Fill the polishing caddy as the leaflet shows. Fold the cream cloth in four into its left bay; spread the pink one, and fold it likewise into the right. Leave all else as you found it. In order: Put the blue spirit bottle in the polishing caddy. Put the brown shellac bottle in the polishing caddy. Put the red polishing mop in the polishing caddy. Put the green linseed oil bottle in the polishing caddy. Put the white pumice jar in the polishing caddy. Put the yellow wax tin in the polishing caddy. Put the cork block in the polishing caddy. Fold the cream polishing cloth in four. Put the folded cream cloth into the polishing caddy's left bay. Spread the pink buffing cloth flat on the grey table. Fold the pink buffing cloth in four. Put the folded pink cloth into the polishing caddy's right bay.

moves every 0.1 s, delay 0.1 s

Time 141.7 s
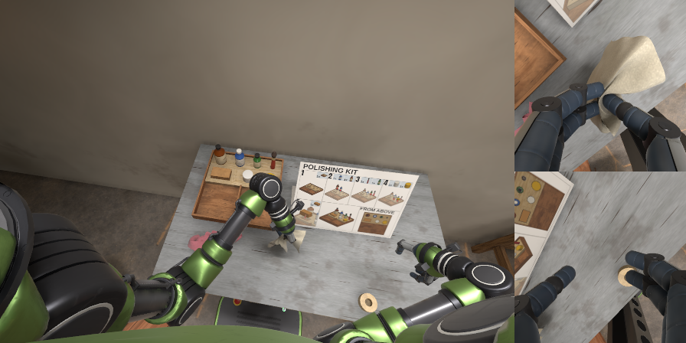C558 R615688282505599512550508414053t500464646i512535647m488535647e543654229 L519695309514599497558489419000t500511644i512496646m488496647e450654257

L451500542496479500500
L451500542497478500500
L452499541497478500500
L451499541497477499500
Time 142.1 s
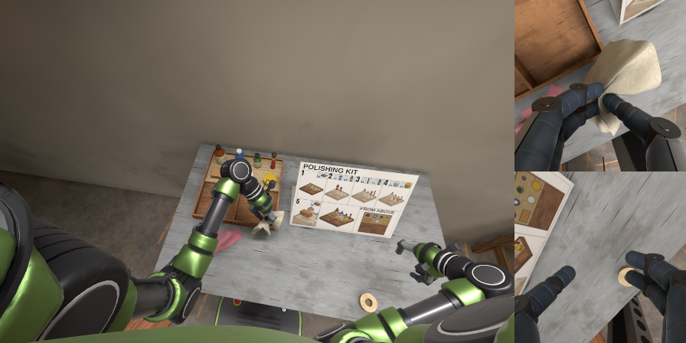C558 R615688282505599512550508414053t500464646i512535647m488535647e543654229 L503695324516599494577484439000t500511644i512496646m488496647e449654259

L451500541497477499500
L451500541497477499500
L452501541498478499500
L456506535498481499500
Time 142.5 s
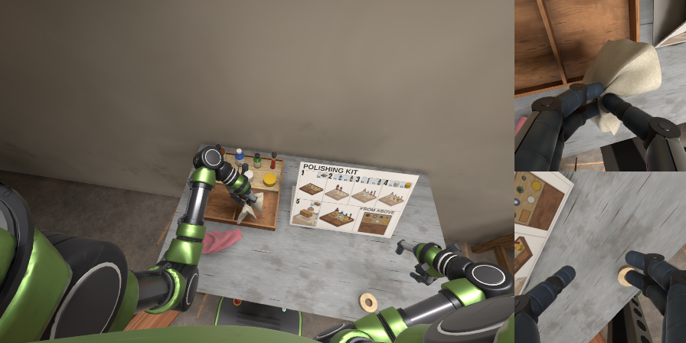C558 R615688282505599512550508414053t500464646i512535647m488535647e543654229 L486695339519598495591480464000t500510644i512496646m488496647e447654263

L462513528498485498500
L471523517498491496500
L478529509499495494500
L483533503500498494500
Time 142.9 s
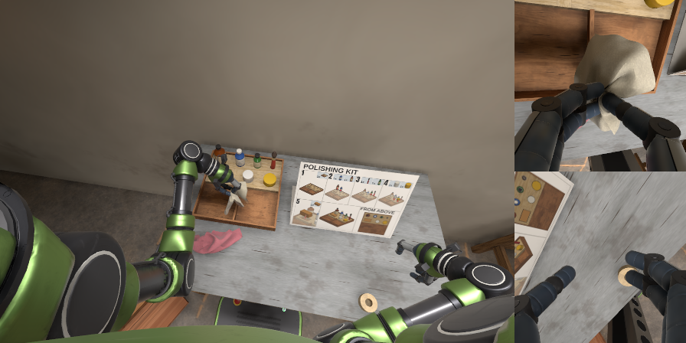C558 R615688282505599512550508414053t500464646i512535647m488535647e543654228 L472699350523597495596476483000t500510644i512496646m488496647e445653269

L484533502500499494500
L482532502500500495500
L478530503500500496500
L475529503500500496500
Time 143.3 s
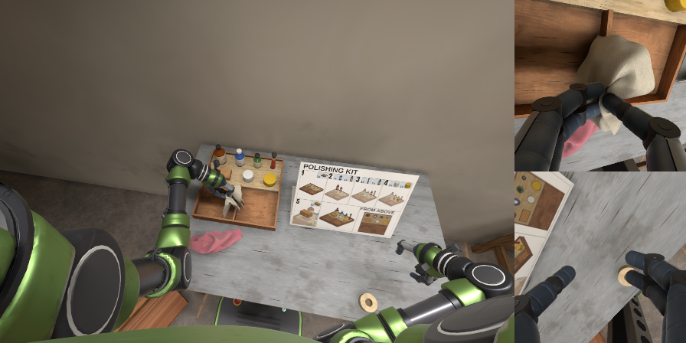C558 R615688282505599512550508414053t500464646i512535647m488535647e543654229 L466711351531595495594469485000t500510644i512496646m488496647e443652272

L474528503500500496500
L473527503499500497500
L473526503
L473524503500500499500
